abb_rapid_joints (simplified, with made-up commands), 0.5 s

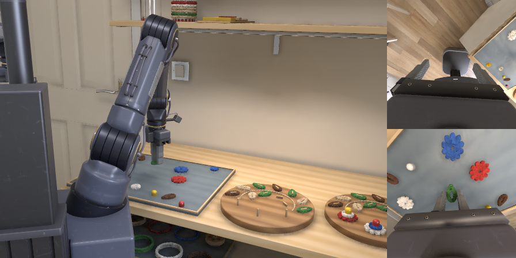R joints 15 20 -8 114 -25 41 61, 377 -355 73, 0 0 -100, -91 -42 0, 26. L joints -31 19 -7 88 -16 81 28, 431 112 291, 0 0 -100, 0 -100 0, 110. Torso joints 491. Base. Camera -940 -179 582, 93 -22 -28, -23 -97 2
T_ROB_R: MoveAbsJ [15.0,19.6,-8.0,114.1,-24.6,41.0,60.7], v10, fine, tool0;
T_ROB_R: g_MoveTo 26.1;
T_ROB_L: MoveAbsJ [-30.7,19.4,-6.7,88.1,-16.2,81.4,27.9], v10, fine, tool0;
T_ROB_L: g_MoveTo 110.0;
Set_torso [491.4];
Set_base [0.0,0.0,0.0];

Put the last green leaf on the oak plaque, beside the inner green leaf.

T_ROB_R: MoveAbsJ [38.2,10.8,-6.5,114.6,-19.6,41.9,-2.5], v300, fine, tool0;
T_ROB_R: g_MoveTo 20.3;
T_ROB_L: MoveAbsJ [-30.6,19.5,-6.7,88.1,-16.2,81.4,27.9], v10, fine, tool0;
